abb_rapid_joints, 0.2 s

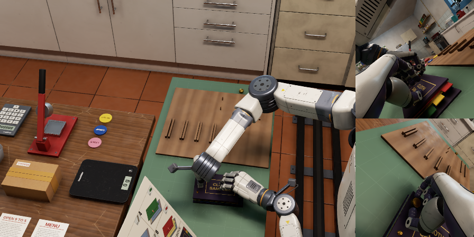R joints 73 30 -96 91 52 -106 142, 550 -205 25, 0 0 -100, 20 -98 0, 12, tips 17 28 107, 18 65 108, 7 45 63, -10 42 56, -22 41 51. L joints 17 4 -72 101 -52 -53 68, 443 -181 49, 63 -31 -71, -64 31 -70, 15, tips 15 -32 123, 21 -62 126, 4 -62 125, -12 -63 122, -28 -65 109. Torso joints 689. Base. Camera 378 761 1304, 17 -69 -71, -98 -20 -4
T_ROB_R: MoveAbsJ [73.1,29.7,-95.6,91.1,52.1,-106.1,141.9], vmax, fine, tool0;
T_ROB_R: g_MoveTo 12.4;
T_ROB_R: Set_thumb [16.7,27.6,107.0];
T_ROB_R: Set_index [17.9,64.9,107.9];
T_ROB_R: Set_middle [6.5,44.9,62.6];
T_ROB_R: Set_ring [-9.8,41.6,56.3];
T_ROB_R: Set_little [-21.7,41.4,51.2];
T_ROB_L: MoveAbsJ [17.0,4.0,-72.4,101.3,-51.8,-53.4,67.9], vmax, fine, tool0;
T_ROB_L: g_MoveTo 14.8;
T_ROB_L: Set_thumb [15.3,-32.3,123.1];
T_ROB_L: Set_index [21.0,-62.4,125.8];
T_ROB_L: Set_middle [4.1,-61.9,125.3];
T_ROB_L: Set_ring [-12.5,-63.1,121.7];
T_ROB_L: Set_little [-27.5,-64.6,109.2];
Set_torso [689.0];
Set_base [0.0,0.0,0.0];

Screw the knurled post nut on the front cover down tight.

T_ROB_R: MoveAbsJ [75.5,33.9,-100.2,97.8,46.6,-97.8,130.2], vmax, fine, tool0;
T_ROB_R: g_MoveTo 14.3;
T_ROB_R: Set_thumb [16.7,26.7,105.9];
T_ROB_R: Set_index [17.8,66.2,108.0];
T_ROB_R: Set_middle [6.5,43.9,66.6];
T_ROB_R: Set_ring [-9.8,41.6,59.3];
T_ROB_R: Set_little [-21.7,40.4,53.2];
T_ROB_L: MoveAbsJ [17.0,4.1,-72.4,99.8,-52.0,-53.1,68.4], vmax, fine, tool0;
T_ROB_L: g_MoveTo 41.2;
T_ROB_L: Set_thumb [9.3,-6.4,125.8];
T_ROB_L: Set_index [21.0,-62.6,125.9];
T_ROB_L: Set_ring [-12.5,-63.7,121.8];
Set_torso [688.0];
Set_base [0.0,-0.1,0.0];
